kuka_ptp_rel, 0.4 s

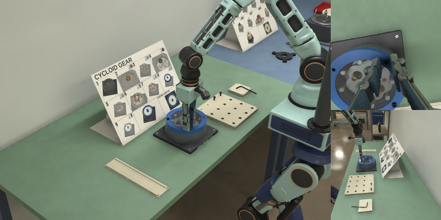R joints -24 32 28 111 -22 42 -122, 344 327 85, 0 -1 -100, -11 99 -1, 19. Torso joints 376. Base. Camera -506 1442 1064, 55 -63 -55, -76 -65 0

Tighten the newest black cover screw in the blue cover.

PTP_REL {A1 9.12, A2 3.45, A3 11.87, A4 0.01, A5 -9.89, A6 2.88, A7 -40.00}
SET_torso({t1 -1.5})
